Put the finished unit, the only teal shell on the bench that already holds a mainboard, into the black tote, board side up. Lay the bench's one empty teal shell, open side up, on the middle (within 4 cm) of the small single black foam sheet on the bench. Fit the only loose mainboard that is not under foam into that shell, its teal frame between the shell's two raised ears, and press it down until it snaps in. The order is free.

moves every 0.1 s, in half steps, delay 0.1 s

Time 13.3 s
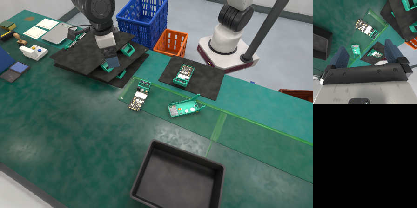C558 R452600364500600500468500595094e565487453

hold
R510506504
R527514513500496500500
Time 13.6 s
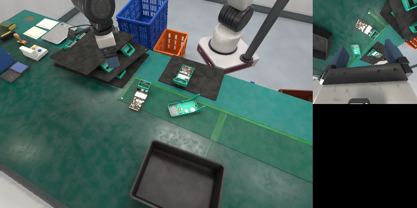C558 R453601365500600500468500595094e565487453

R547526524500490500500
R563538534500484500500
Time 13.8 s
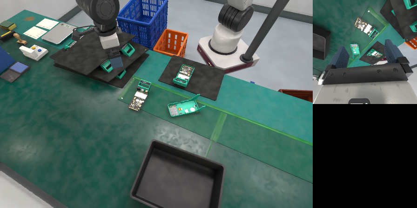C558 R458603367500600500465500594094e568486455

R576548539500480500500
R580550543500478500500
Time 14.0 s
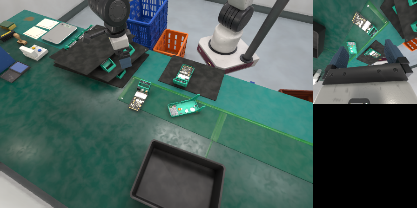C558 R466608371500600500458500591094e573484458

R582550545500476500500
R582554543500476500500
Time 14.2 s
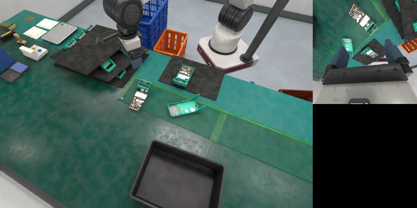C558 R474614376500600500451500587094e577482461

R582554541500476500500
R580554541500476498500
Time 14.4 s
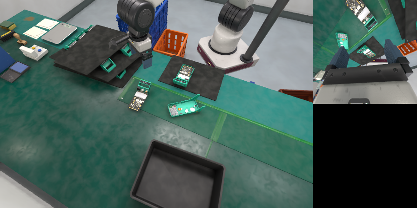C558 R483620380499600500443500582094e582481463

R580554543500476498500
R580556543502476500500
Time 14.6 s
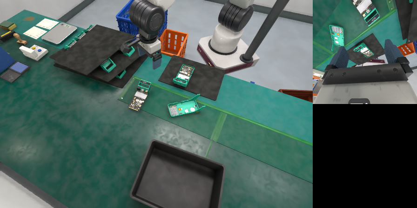C558 R491625384500600499436500577094e585480466

R578558541502476500500
R578558541500478500500
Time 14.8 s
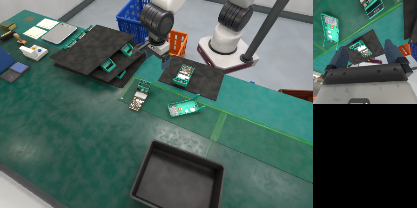C558 R500631389500600500429500571094e589480468

R578562541500478500500
R576560539500476500500
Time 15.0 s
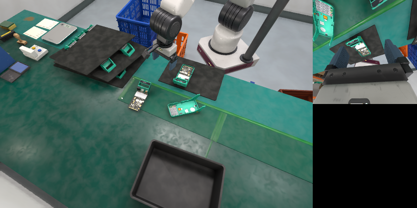C558 R508638393499600500424500565094e591480470

R574566539500476498500
R571564537500476498500
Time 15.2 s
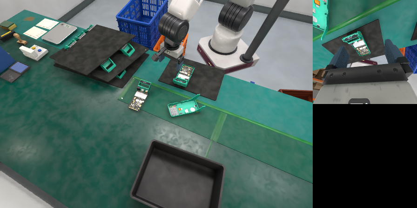C558 R516645397500600500418500558094e593480470

R569566535500478500500
R565562533500478500500
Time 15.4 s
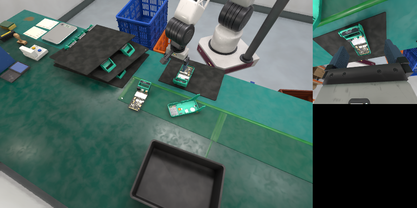C558 R523652401500600500414500550094e594481470

R553554528500484500500
R537540521500492500500
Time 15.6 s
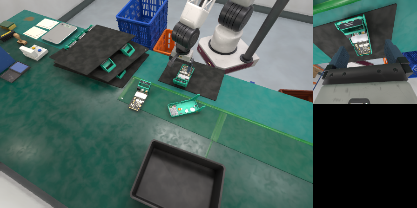C558 R529658404500600500411500545094e594481470

R522524511
hold
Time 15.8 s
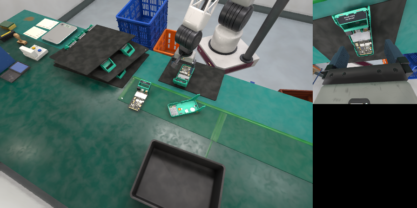C558 R532661405500600500410500544094e594482469

R502502502
hold
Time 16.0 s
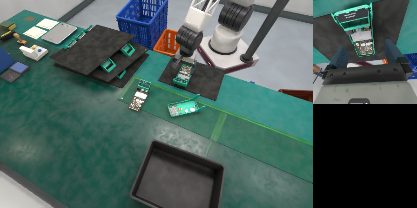C558 R532661405500600500410500544094e594482469

hold
R502508496
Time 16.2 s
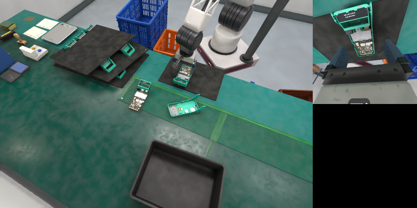C558 R532661406500600500410500544094e594482469

R506522492500498500500
R510542492
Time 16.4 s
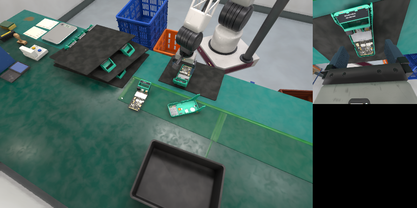C558 R533663405500600500410500543094e593483467

R510558492
R508560494
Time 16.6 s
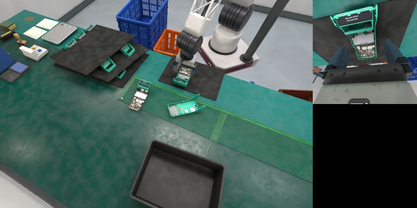C558 R534669404500600500410500543094e589485463

R502552496
R500540500
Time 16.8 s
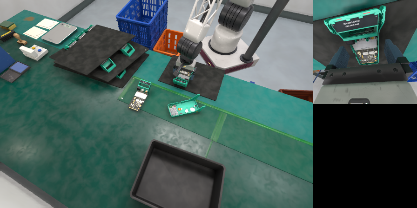C558 R534675404500600500410500543094e585488458

R500530500
R500520500
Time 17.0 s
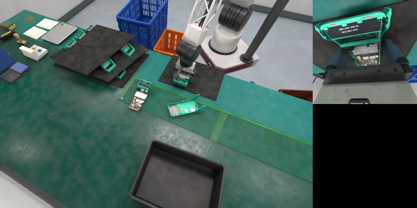C558 R534678404500600500410500543094e583489456

hold
hold
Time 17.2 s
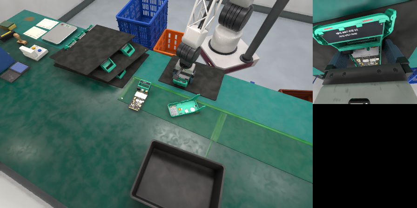C558 R534679404500600500410500543094e582490455

R500500500500500500460
R500500500500500500460
R500500500500500500460
hold
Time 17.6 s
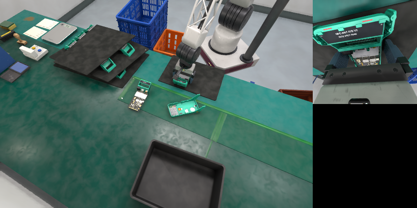C558 R534679404500600500410500543094e582490455

hold
R500500500500500500460
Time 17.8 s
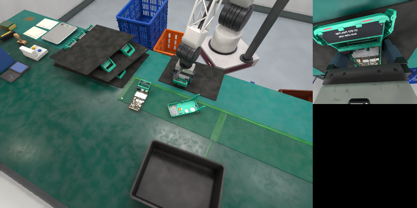C558 R534679404500600500410500543077e582490455

R500500500500500500490
R500490500500500500490
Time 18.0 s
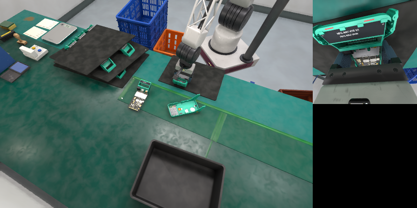C558 R534679404500600500410500543077e582490455

R500472500500500500490
R500452500
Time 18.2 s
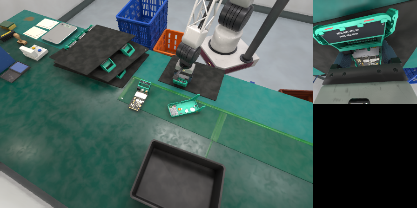C558 R534678404500600500410500543076e584489457

R500434500
R500434498
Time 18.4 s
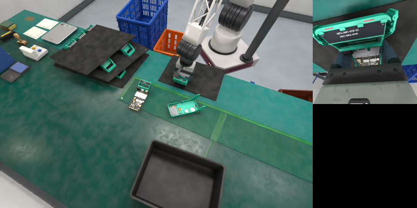C558 R534673404500600500410500543076e588486462

R500448498
R500470500
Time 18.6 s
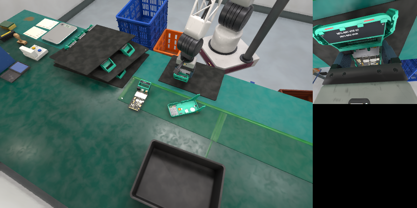C558 R534666404500600500410500543076e592483466

R500486500
hold
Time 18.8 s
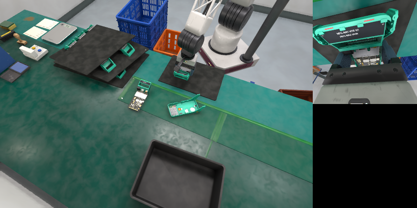C558 R534663403500600500410500543076e593483467

hold
R500500498
R497494480500502500500
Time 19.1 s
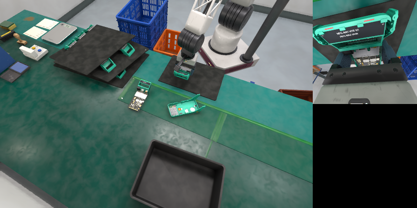C558 R534663403500600500410500543076e593483467

R492488456500506500500
R487482428500518500500
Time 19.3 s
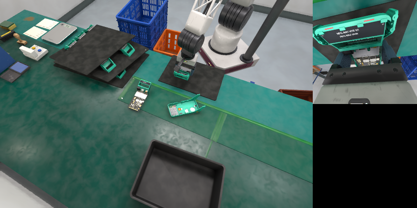C558 R534662401500600500410500544076e593483465

R484476409500528500500
R484474397500534500500
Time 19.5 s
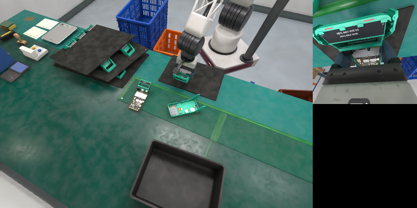C558 R532660392500600500414500551076e591484461

R482472395500536500500
R482474395498538500500
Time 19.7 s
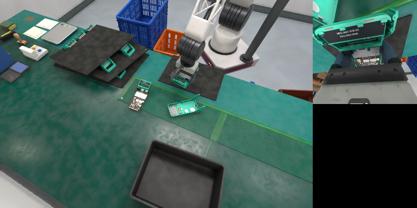C558 R531658381500600501421499562076e590485456

R484474393498538500500
R484474393500536500500
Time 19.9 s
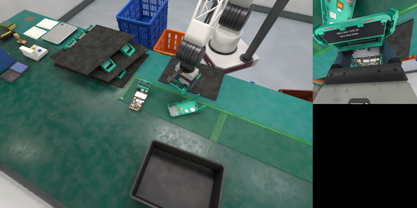C558 R529655370500600500431500572076e588486451

R482474393500536500500
R482478393498536500500
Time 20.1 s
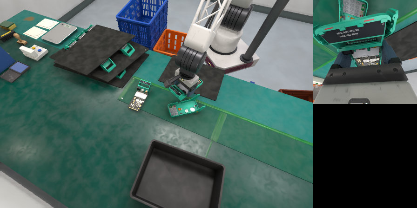C558 R527652359500600501441499581076e586488445

R482480393498536500500
R482484391498536500500
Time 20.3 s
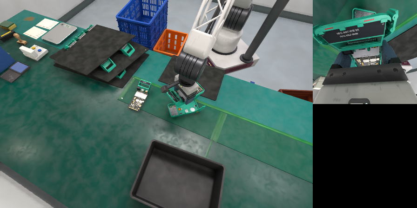C558 R525650347500600500453500588076e584490439

R482488391500538500500
R484492391500538500500
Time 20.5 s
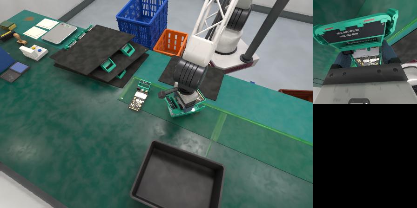C558 R523649335500600500465500594076e582493432

R482494391498536500500
R482496391498536500500
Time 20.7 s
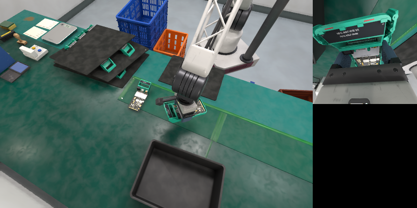C558 R521648324500600500479500598076e580497425

R482498391500536500500
R482500391500536500500
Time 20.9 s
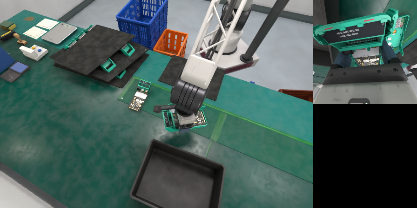C558 R519648312500600500492500600076e577501417

R482500391498536500500
R484500391498538500500
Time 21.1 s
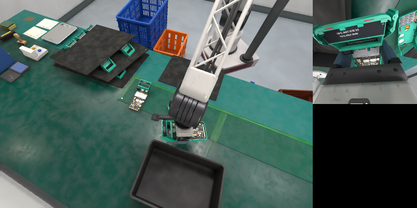C558 R517648301500600501506499600076e575506410

R482502391500536500500
R482512393500534500500
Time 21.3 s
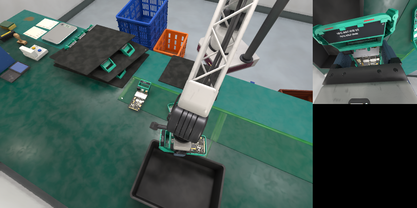C558 R515648289500600500520500598076e573511402

R484524397498532500500
R484544407498520500500
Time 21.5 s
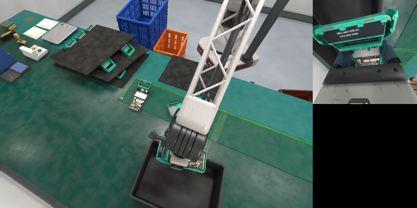C558 R513649278500600501532499595076e571518394

R487564420500508500500
R490590448
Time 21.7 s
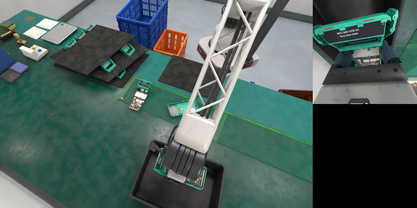C558 R511654268501600500537499593076e568526387

R495600474498500502500
R498592494
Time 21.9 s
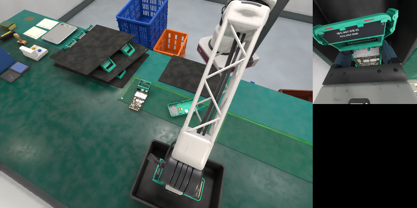C558 R511664263500600501538499592076e566532381

R500574500
R500552502
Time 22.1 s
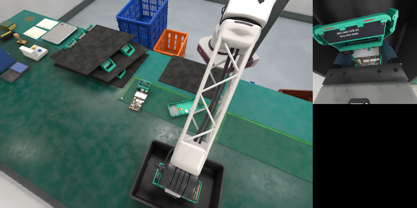C558 R511674263500600500538500592076e565536379

R500536502500500500512
R500518502
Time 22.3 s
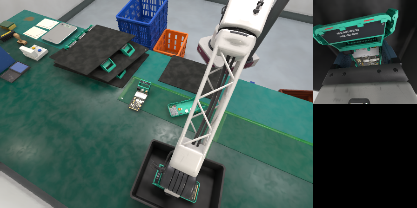C558 R511679263500600500538500592076e565538378

hold
hold
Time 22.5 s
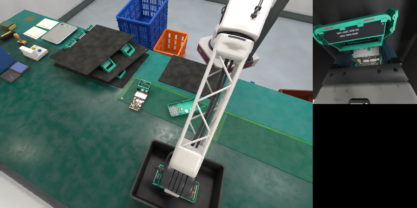C558 R511680263500600500538500592077e565538378

hold
hold
